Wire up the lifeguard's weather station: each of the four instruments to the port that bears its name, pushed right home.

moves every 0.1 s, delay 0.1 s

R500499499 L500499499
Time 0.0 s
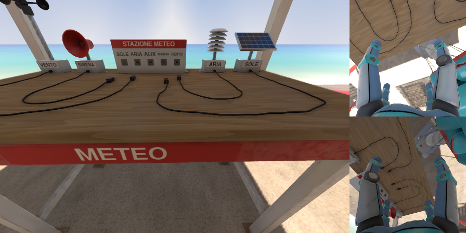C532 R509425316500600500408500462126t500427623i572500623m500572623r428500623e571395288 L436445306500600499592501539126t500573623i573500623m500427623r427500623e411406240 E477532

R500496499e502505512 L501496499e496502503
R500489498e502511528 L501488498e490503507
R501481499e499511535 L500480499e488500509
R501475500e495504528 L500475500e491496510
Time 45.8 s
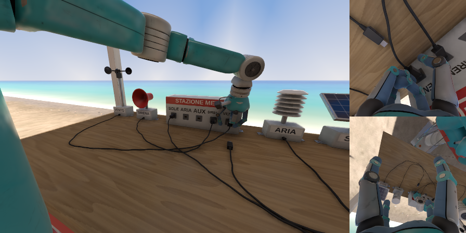C518 R584432256500600500428500569126t500427623i572500623m500572623r428500623e596413193 L556539360504597524406495535036t500534624i489500599m500485622r517500578e484472337 E544517

L490505502
L494502506
L497498507
L499496508
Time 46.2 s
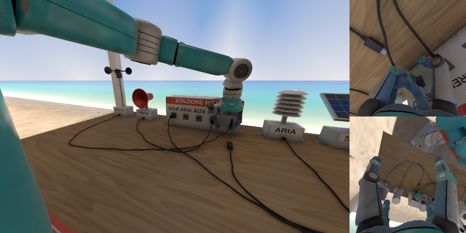C518 R584432256500600500428500569126t500427623i572500623m500572623r428500623e596413193 L553541360507598519408500538032t500530623i489500599m500484623r517500578e479473340 E544517

L500496508m500502500
L501496510500499500500m500503499
L502496511m500505498
L503497509m500507497
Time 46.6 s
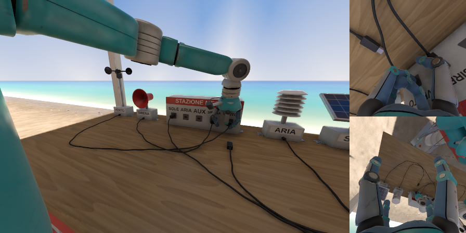C517 R584431255500600500428500569126t500427623i572500623m500572623r428500623e596413193 L553541362507598517408500539033t500530623i489500599m500483624r517500578e480474340 E544517

L503498509t500499500m500508497
Lt500498500m500507497
L500496509t500499500
Lt500501500m500503498
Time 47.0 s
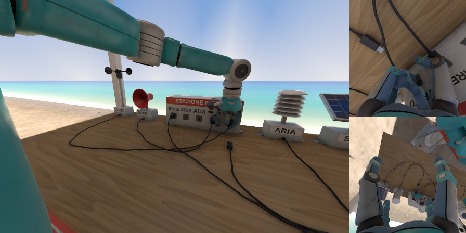C517 R584431255500600500428500569126t500427623i572500623m500572623r428500623e596413194 L554541363507598517408500539029t500529623i489500599m500487623r517500578e481475339 E544517

Lm500502498
Lt500501500m500500499
Lt500498498m500499500
L500496508t500496496m500499501
L500498503t500497496m500498501
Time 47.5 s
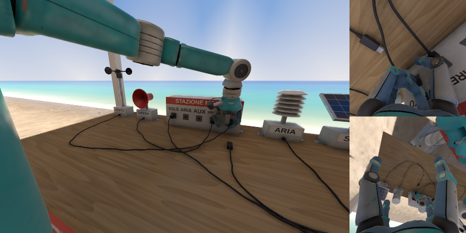C517 R584431255500600500428500569126t500427623i572500623m500572623r428500623e596413194 L554541363506598517408499539027t500526621i489500599m500485622r517500578e481474339 E544517

L500498497t500497497m500498502e498494501
L503495491t500502502
L506489485t500504504
L503478482501500499500t500504504m500501500
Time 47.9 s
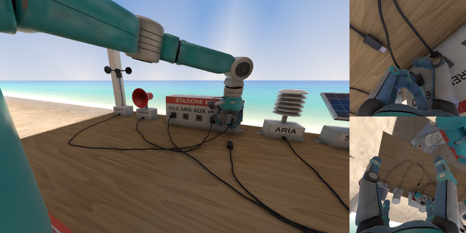C518 R585431256500600500428500569126t500427623i572500623m500572623r428500623e596413193 L554540360507598518408500538028t500525620i489500599m500483624r517500578e480472339 E544517

L497472479503500499500t500503502m500502499
L492481471506499498500
L490494461508499496500m500501499
L491501460509500496500
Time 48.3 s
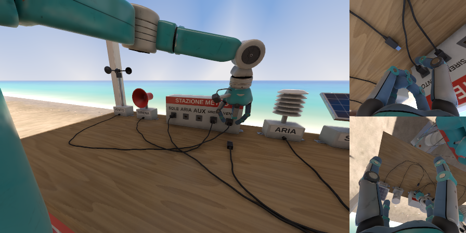C518 R584431256500600500428500569126t500427623i572500623m500572623r428500623e596413193 L554532351509597523407500538030t500529623i489500599m500485624r517500578e478466340 E544517

L493502465508500497500t500501501
L495503474505500498500
L496502484503500498500e504497498
L498500493
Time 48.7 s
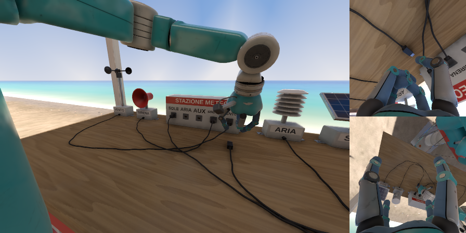C518 R584431255500600500428500569126t500427623i572500623m500572623r428500623e596413193 L551533336514593534407500538031t500530623i489500599m500485623r517500578e477464340 E544517

hold
L499499499
hold
Lt500510500
Lt500515500
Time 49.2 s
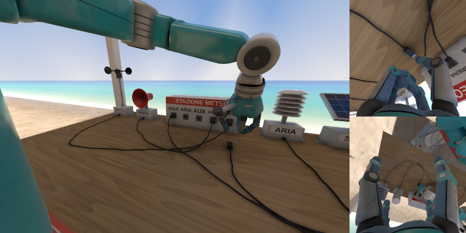C518 R584432256500600500428500569126t500427623i572500623m500572623r428500623e596413193 L550534335514593534407500538031t500530624i489500599m500485623r517500578e478464340 E544517

hold
hold
hold
hold
